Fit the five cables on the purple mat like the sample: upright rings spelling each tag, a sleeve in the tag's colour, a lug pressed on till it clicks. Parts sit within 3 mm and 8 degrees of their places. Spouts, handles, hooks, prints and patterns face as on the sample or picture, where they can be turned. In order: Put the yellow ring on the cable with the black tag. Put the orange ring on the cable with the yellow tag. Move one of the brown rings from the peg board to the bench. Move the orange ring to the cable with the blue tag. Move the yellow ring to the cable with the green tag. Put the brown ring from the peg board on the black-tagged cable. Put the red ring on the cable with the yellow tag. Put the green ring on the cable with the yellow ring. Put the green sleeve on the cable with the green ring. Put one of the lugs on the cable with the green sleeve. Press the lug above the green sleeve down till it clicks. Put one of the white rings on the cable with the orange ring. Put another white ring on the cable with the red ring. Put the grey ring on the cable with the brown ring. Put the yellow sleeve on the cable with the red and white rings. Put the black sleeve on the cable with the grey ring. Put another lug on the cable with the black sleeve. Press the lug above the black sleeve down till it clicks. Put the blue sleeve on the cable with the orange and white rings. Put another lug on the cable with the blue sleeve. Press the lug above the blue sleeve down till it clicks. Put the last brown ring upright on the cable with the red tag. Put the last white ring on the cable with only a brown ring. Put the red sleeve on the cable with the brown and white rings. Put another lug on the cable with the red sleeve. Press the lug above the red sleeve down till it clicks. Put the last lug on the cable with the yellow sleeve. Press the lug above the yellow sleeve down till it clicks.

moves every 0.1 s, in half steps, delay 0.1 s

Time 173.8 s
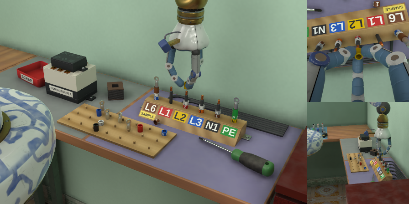C529 R524602466500600500468500595010t500488647i512507647m488507647e475489426

hold
R499504498t500504499i494496497m506497497
R501508497t500509496i488492493m512494493
R501512497t500514493i482489489m518491489
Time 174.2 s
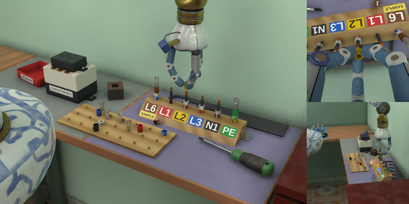C529 R524602466500600500468500595010t500488647i512507647m489507647e475489426

R502512499i482490489
R500516500
R500518500i482490489
R499522498
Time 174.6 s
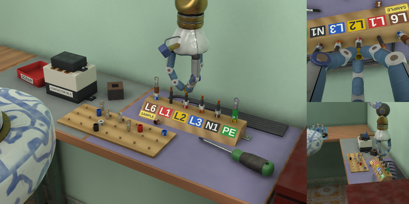C529 R524605466500600500468500595007t500490646i511506646m490506646e476491426

R499524498
R500528500
R500528500
R499520498
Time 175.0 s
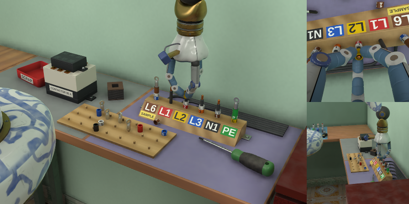C529 R524609466500600500468500595007t500490646i511506646m490506646e477493427

R499510498
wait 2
Rt500506497i491495495m509496495
R500502500t500500501i499500500m501500500
R500500500t500499500i501500500m499500500
R500494500t500498500i501501500m499501500
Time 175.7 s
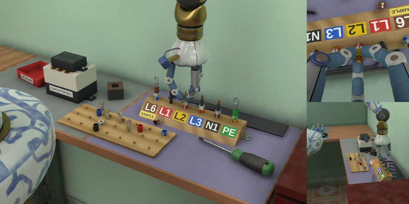C529 R525611466500600500468500595008t500490646i511507647m489506646e478494428

R499474498t500498499i501501500m498501500
R494450499500498500500t500498499i502501499m498501499
R481440496500490500500t500497500i502501500m498501500
R464448492498482501500t500496500i502501500
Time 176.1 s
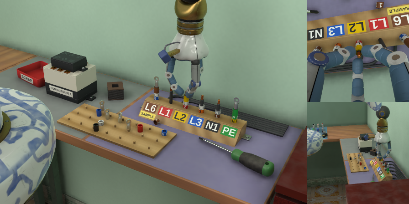C529 R524606466501600500467500595012t500487646i513508647m487507646e476491426

R445470485498472501500
R433492481500464500500
R425508479501460502500m499501500e471470488
R425518479499460503500e474476493
